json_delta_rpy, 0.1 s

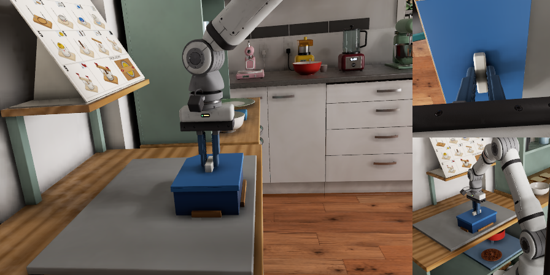R 573 -219 100, 2 0 -100, 99 -11 2, 15. Camera 536 536 366, 5 -96 -27, -100 -3 -8

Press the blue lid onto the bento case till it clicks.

{"arm": {"position": {"x": 0.2, "y": 0.0, "z": -1.8}, "rotation": {"roll": 0.3, "pitch": -0.3, "yaw": 0.0}, "grip": 0.26}}
